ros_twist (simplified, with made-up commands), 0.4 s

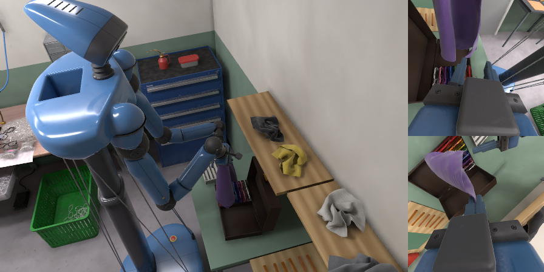R 468 -72 396, 38 33 -86, 38 80 47, 5. L 432 54 248, -30 -82 -48, -94 33 1, 42. Base. Camera 201 -1064 1463, 12 75 -66, 97 -24 -9

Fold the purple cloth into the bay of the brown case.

right_twist: {linear: {x: 0.000, y: 0.000, z: 0.000}, angular: {x: 0.00, y: 0.00, z: 0.00}}
right_gripper: {position: 0.000}
left_twist: {linear: {x: 0.016, y: -0.077, z: -0.033}, angular: {x: -0.05, y: 0.00, z: -0.34}}
left_gripper: {position: 0.047}
cmd_vel: {linear: {x: 0.000, y: 0.000}, angular: {z: 0.000}}
